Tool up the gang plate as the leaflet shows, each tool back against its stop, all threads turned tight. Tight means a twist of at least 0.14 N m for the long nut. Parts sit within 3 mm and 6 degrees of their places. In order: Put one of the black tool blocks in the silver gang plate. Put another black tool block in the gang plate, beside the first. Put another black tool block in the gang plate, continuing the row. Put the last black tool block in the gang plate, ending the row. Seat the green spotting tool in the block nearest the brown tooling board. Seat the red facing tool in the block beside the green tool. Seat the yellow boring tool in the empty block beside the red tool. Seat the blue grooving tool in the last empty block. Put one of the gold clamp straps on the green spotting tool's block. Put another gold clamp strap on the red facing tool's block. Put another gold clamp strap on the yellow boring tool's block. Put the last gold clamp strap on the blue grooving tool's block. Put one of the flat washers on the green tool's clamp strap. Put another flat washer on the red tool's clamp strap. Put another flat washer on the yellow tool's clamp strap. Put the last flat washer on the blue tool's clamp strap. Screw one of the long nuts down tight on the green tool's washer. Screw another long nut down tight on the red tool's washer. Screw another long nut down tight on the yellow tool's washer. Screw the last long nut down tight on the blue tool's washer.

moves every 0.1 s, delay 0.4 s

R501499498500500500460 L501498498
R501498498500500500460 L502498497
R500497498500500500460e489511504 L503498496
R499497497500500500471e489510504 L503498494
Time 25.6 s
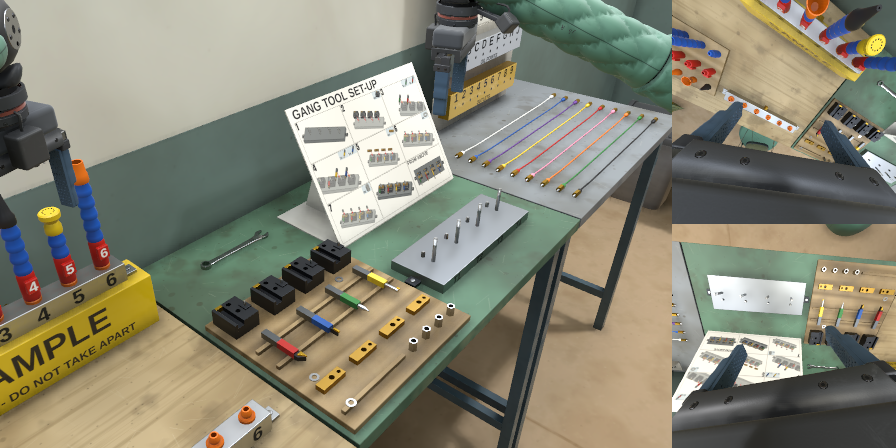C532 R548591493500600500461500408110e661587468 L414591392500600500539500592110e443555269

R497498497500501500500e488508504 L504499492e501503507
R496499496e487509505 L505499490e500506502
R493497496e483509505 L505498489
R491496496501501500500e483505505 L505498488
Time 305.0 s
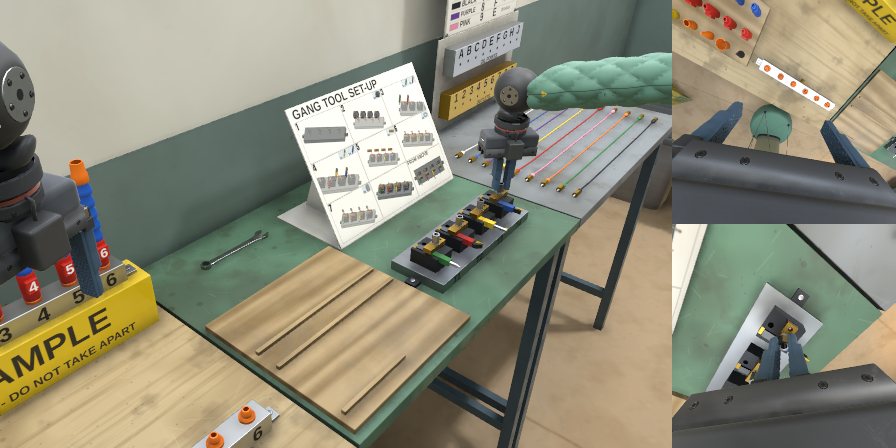C532 R589655534500600500600500502012e683566455 L436591349500600500539500592110e437554224

R500502499500558500500
R500501499500557500500
R501501499500544500500e494506505
R501501498500522500500
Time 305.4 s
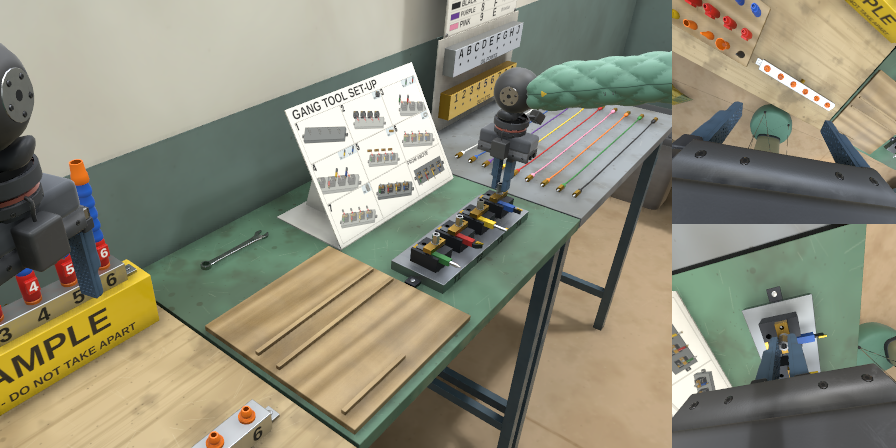C532 R589655534500600500569500428012e682565455 L436591349500600500539500592110e437554224

hold
hold
R501501498500500500510
R501501498500500500509
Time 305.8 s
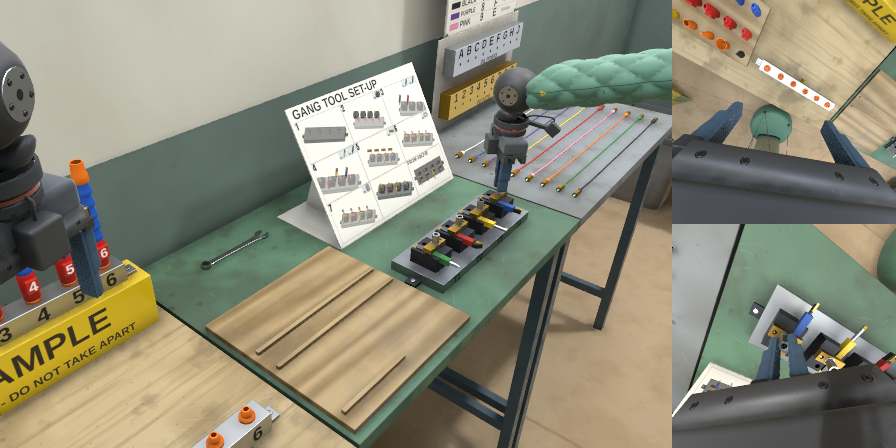C532 R588655534500600500500500400012e681563455 L436591349500600500539500592110e437554224

hold
R500498499
R500497499500497500500
R501496498500477500500
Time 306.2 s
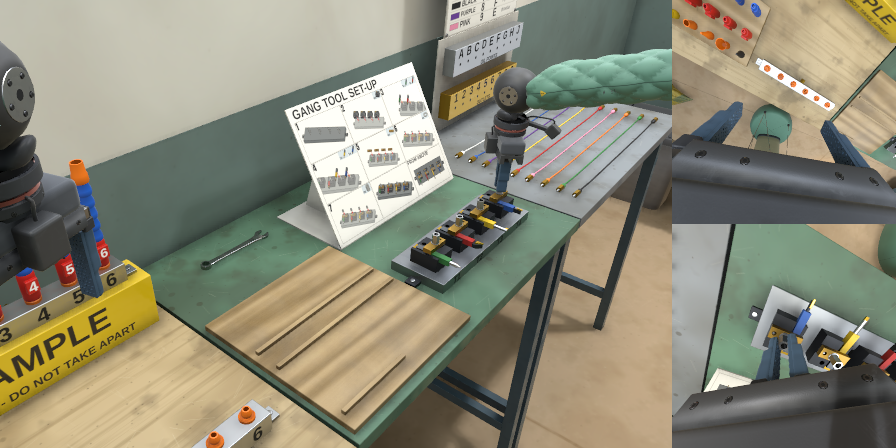C532 R589655534500600500494500400014e682563455 L436591349500600500539500592110e437554224

R501495498500456500500
R501496499500446500500
R500497499500444500500e498514504
R500498499500444500500
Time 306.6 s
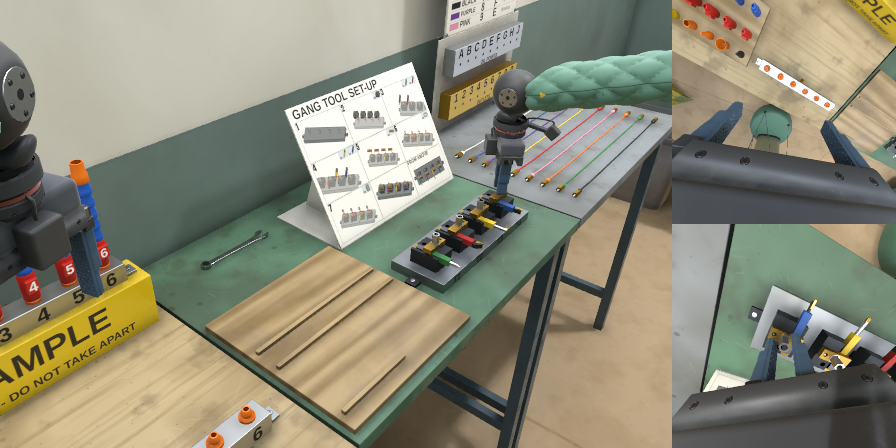C532 R589656534500600500496500400021e681564455 L436591349500600500539500592110e437554223

R500498498500443501500
R501498498500443500500
R501498498500443500500
R501498499500443500500
